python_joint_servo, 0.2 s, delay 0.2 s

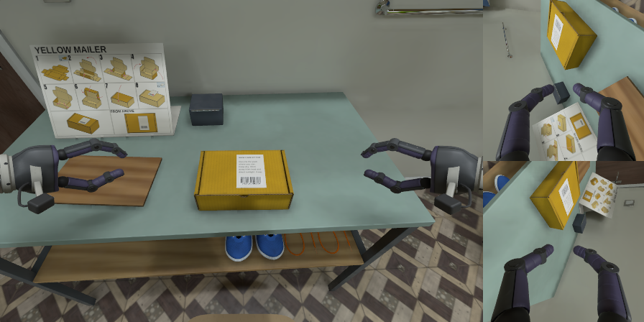R joints 68 91 -74 131 -23 6 80, 400 -265 189, 57 67 -48, 30 37 88, 31, tips 0 -24 146, 0 24 146. L joints 72 89 -78 131 -23 5 80, 401 255 189, 56 -68 -47, -29 38 -88, 30, tips 0 24 146, 0 -23 147. Torso joints 450. Base. Head 0 47. Camera 103 0 519, 68 0 -73, 0 -100 0
right.servo_j([1.185, 1.588, -1.297, 2.294, -0.394, 0.096, 1.405])
right.gripper.move(0.031)
right.move_thumb(0.000, -0.024, 0.146)
right.move_index(0.000, 0.024, 0.146)
left.servo_j([1.252, 1.555, -1.356, 2.291, -0.405, 0.091, 1.395])
left.gripper.move(0.030)
left.move_thumb(0.000, 0.024, 0.146)
left.move_index(0.000, -0.023, 0.147)
torso.move(0.450)
base.move(0.000, 0.000, 0.000)
head.move(-0.001, 0.822)

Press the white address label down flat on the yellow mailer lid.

right.servo_j([1.179, 1.602, -1.302, 2.295, -0.379, 0.107, 1.398])
right.gripper.move(0.032)
right.move_index(0.000, 0.023, 0.146)
left.servo_j([1.251, 1.563, -1.356, 2.302, -0.401, 0.080, 1.417])
head.move(0.001, 0.821)
